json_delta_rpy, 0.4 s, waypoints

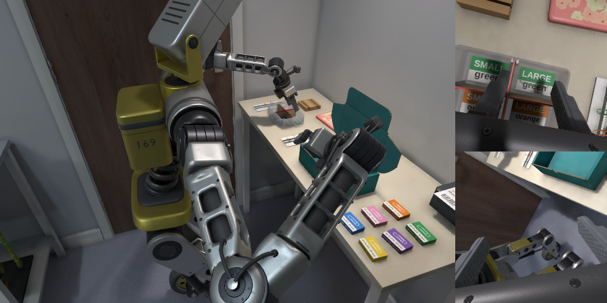R 317 -234 285, 14 78 -61, 68 -52 -51, 110. L 538 385 77, 44 3 -90, 7 -100 0, 52. Base. Camera -12 -759 720, 17 80 -58, 97 -24 -4

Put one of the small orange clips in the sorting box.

{"right": {"position": {"x": -0.1, "y": 0.7, "z": 0.3}, "rotation": {"roll": -0.1, "pitch": 0.0, "yaw": 0.0}}, "left": {"position": {"x": -73.9, "y": 138.2, "z": -0.7}, "rotation": {"roll": 0.7, "pitch": -10.1, "yaw": 4.2}, "grip": 0.43}, "base": {"forward": 0.3, "left": -0.1, "turn_left": 0.0}}
